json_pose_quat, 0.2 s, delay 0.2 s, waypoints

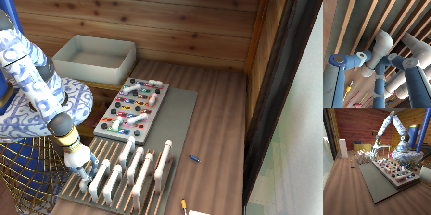R 279 -330 62, 20 -6 -98, 94 -26 21, 11, tips 0 -19 145, 6 9 141, -5 9 141. Base. Camera 540 -948 920, 0 76 -65, 100 0 1
{"arm": {"position": [0.279, -0.330, 0.062], "rotation": [0.083, 0.791, 0.603, 0.061], "gripper": 0.011, "thumb": [0.000, -0.019, 0.145], "index": [0.006, 0.009, 0.141], "middle": [-0.005, 0.009, 0.141]}, "base": [0.000, 0.000, 0.000]}

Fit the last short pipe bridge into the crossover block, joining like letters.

{"arm": {"position": [0.281, -0.327, 0.086], "rotation": [0.084, 0.792, 0.601, 0.062], "gripper": 0.018, "thumb": [0.000, 0.011, 0.126], "index": [-0.017, -0.010, 0.119], "middle": [0.018, -0.010, 0.119]}}
